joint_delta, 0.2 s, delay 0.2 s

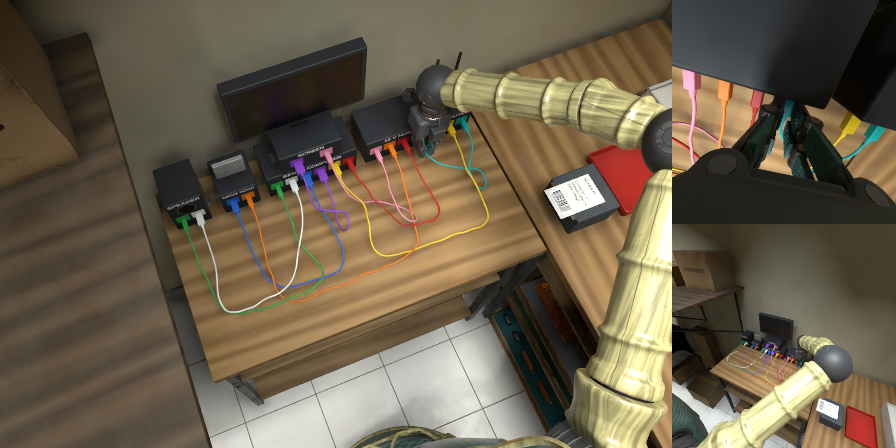R joints 126 35 31 92 -56 -58 31, 812 -312 62, -1 0 -100, 1 -100 0, 11. Torso joints 535. Camera 206 136 1320, 36 -13 -92, -36 -93 -1

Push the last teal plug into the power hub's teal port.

R503501500502501499500515
